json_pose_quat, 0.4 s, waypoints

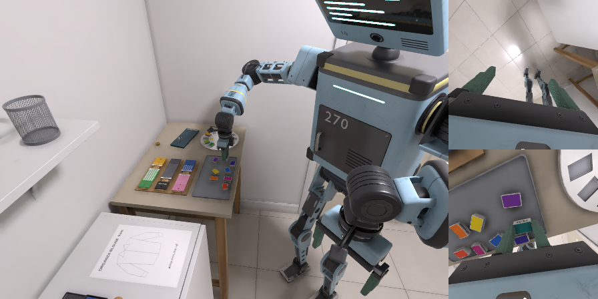R 296 -470 44, 0 0 -100, -75 -66 0, 35. L 471 274 287, 0 0 -100, 0 -100 0, 110. Base. Camera 819 390 786, -42 -70 -57, -85 53 -3
{"right": {"position": [0.296, -0.470, 0.044], "rotation": [0.001, 0.911, -0.413, 0.000], "gripper": 0.035}, "left": {"position": [0.471, 0.274, 0.287], "rotation": [0.000, -1.000, 0.000, 0.000], "gripper": 0.110}, "base": [0.000, 0.000, 0.000]}

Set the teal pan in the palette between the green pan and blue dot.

{"right": {"position": [0.279, -0.536, 0.069], "rotation": [0.000, 0.933, -0.360, -0.002], "gripper": 0.033}}
